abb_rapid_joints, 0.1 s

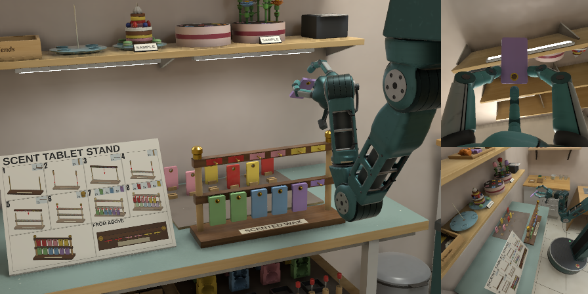R joints 11 23 144 -31 -98 -45, 547 -149 413, 97 -21 14, 7 76 65, 44, tips 0 -34 152, 29 17 152, -21 12 150. Torso joints 624. Base. Camera -596 888 667, 81 -52 -28, -55 -84 -3
MoveAbsJ [10.5,23.1,144.4,-30.9,-97.9,-45.3], vmax, fine, tool0;
g_MoveTo 44.4;
Set_thumb [0.0,-33.8,152.1];
Set_index [28.6,16.5,152.2];
Set_middle [-21.3,12.3,149.6];
Set_torso [623.8];
Set_base [0.0,0.0,0.0];

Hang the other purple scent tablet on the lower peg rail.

MoveAbsJ [10.6,23.1,144.8,-30.9,-98.1,-45.4], vmax, fine, tool0;
g_MoveTo 29.7;
Set_thumb [0.0,-26.6,150.3];
Set_index [19.8,11.6,149.3];
Set_middle [-22.0,12.7,150.2];
Set_base [1.5,0.0,0.0];
